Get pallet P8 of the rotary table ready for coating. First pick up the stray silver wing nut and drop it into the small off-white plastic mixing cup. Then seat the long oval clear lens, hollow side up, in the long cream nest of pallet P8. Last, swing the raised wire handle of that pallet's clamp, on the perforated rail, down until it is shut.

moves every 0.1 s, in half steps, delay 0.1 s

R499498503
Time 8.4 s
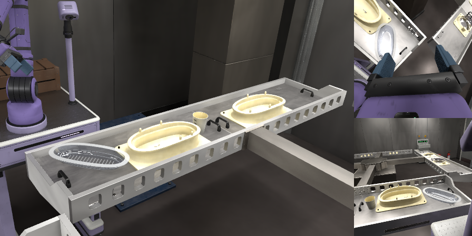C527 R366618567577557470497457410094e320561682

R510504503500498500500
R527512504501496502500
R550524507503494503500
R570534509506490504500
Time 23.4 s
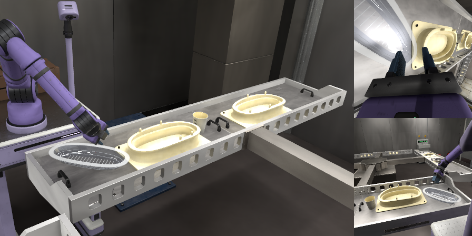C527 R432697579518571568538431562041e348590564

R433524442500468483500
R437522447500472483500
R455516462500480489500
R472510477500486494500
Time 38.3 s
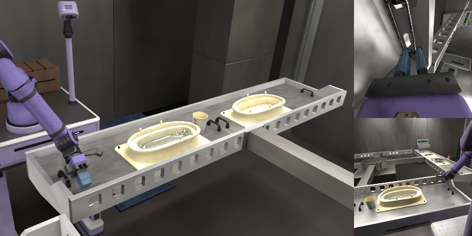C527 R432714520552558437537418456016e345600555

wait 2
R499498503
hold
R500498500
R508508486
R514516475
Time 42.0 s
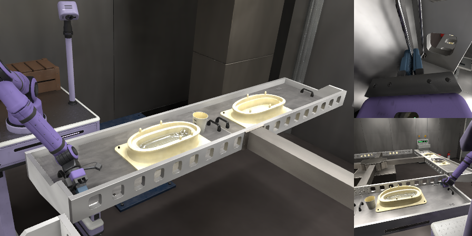C527 R430731521551557436536418456014e347615545

R491490514
R482486524500500500504
R479474528
R477462528500500500513
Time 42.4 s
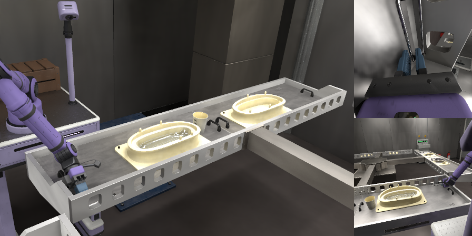C527 R427728525551557436536418456018e345612547

R478440526
R478414526500500500527
R482400524
R485398521500500500534
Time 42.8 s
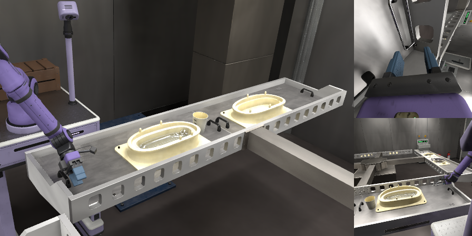C527 R422711530551557436536418456054e340595559

R487398516
R491404514500500500518
R493428509
R497450508
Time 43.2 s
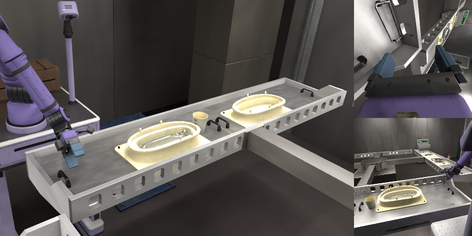C527 R420691533552557436536418456094e335577577

R497474503
R499490503
hold
hold
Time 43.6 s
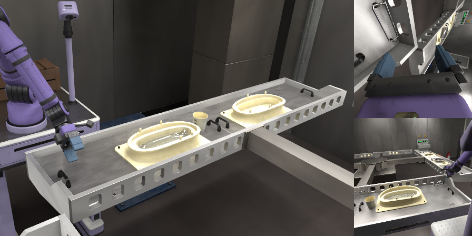C527 R420688533552557436536418456094e335575581

hold
hold
hold
hold
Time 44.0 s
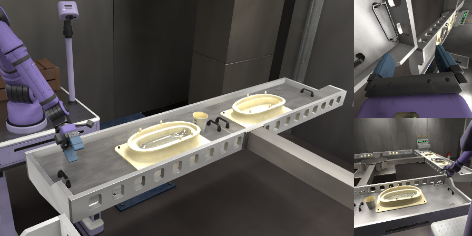C527 R420688533552557436536418456094e335575581

hold
hold
hold
hold
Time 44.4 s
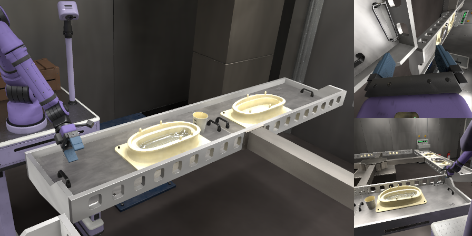C527 R420688533552557436536418456094e335575581

done
